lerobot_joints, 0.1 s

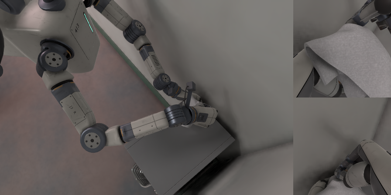R joints 53 48 -49 83 67 -50 50, 585 -182 124, 9 59 -81, 97 -22 -5, 0, tips 18 42 123, 17 49 125, 6 45 63, -10 43 56, -22 42 51. L joints 47 -10 -74 50 165 39 -49, 567 -192 16, 34 -69 -64, -92 -39 -7, 22, tips 15 -21 125, 15 -72 126, 6 -45 63, -10 -43 56, -22 -41 51. Torso joints 377. Camera 440 -467 855, -12 38 -92, 99 13 -7
{"right_j1.pos": 52.7, "right_j2.pos": 48.1, "right_j3.pos": -49.0, "right_j4.pos": 83.2, "right_j5.pos": 67.2, "right_j6.pos": -50.0, "right_j7.pos": 49.6, "right_grip.pos": 0, "right_thumb_x.pos": 17.5, "right_thumb_y.pos": 42.4, "right_thumb_z.pos": 123.2, "right_index_x.pos": 17.0, "right_index_y.pos": 48.9, "right_index_z.pos": 124.6, "right_middle_x.pos": 6.1, "right_middle_y.pos": 45.1, "right_middle_z.pos": 62.5, "right_ring_x.pos": -10.3, "right_ring_y.pos": 43.1, "right_ring_z.pos": 55.9, "right_little_x.pos": -22.1, "right_little_y.pos": 42.0, "right_little_z.pos": 50.8, "left_j1.pos": 47.4, "left_j2.pos": -10.1, "left_j3.pos": -73.6, "left_j4.pos": 49.8, "left_j5.pos": 165.0, "left_j6.pos": 38.7, "left_j7.pos": -48.8, "left_grip.pos": 23, "left_thumb_x.pos": 15.0, "left_thumb_y.pos": -21.1, "left_thumb_z.pos": 124.5, "left_index_x.pos": 14.8, "left_index_y.pos": -71.7, "left_index_z.pos": 125.5, "left_middle_x.pos": 6.4, "left_middle_y.pos": -44.9, "left_middle_z.pos": 62.8, "left_ring_x.pos": -10.5, "left_ring_y.pos": -42.6, "left_ring_z.pos": 55.8, "left_little_x.pos": -21.9, "left_little_y.pos": -41.5, "left_little_z.pos": 51.2, "t1.pos": 377.4}

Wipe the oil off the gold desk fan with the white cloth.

{"right_j1.pos": 47.7, "right_j2.pos": 53.0, "right_j3.pos": -46.5, "right_j4.pos": 88.2, "right_j5.pos": 69.4, "right_j6.pos": -44.6, "right_j7.pos": 49.2, "right_grip.pos": 0, "right_thumb_x.pos": 20.8, "right_thumb_y.pos": 76.6, "right_thumb_z.pos": 103.2, "right_index_x.pos": 24.2, "right_index_y.pos": 14.9, "right_index_z.pos": 102.3, "right_middle_x.pos": 6.1, "right_middle_y.pos": 45.1, "right_middle_z.pos": 62.4, "right_ring_x.pos": -10.4, "right_ring_y.pos": 43.3, "right_ring_z.pos": 55.8, "right_little_x.pos": -21.7, "right_little_y.pos": 42.0, "right_little_z.pos": 50.8, "left_j1.pos": 47.4, "left_j2.pos": -10.1, "left_j3.pos": -73.6, "left_j4.pos": 49.7, "left_j5.pos": 165.0, "left_j6.pos": 38.7, "left_j7.pos": -48.7, "left_grip.pos": 7, "left_thumb_x.pos": 17.8, "left_thumb_y.pos": -55.6, "left_thumb_z.pos": 113.0, "left_index_x.pos": 19.7, "left_index_y.pos": -38.8, "left_index_z.pos": 113.2, "left_middle_x.pos": 6.4, "left_middle_y.pos": -44.9, "left_middle_z.pos": 62.7, "left_ring_x.pos": -10.7, "left_ring_y.pos": -42.8, "left_ring_z.pos": 55.4, "left_little_x.pos": -21.1, "left_little_y.pos": -40.6, "left_little_z.pos": 52.0, "t1.pos": 377.4}
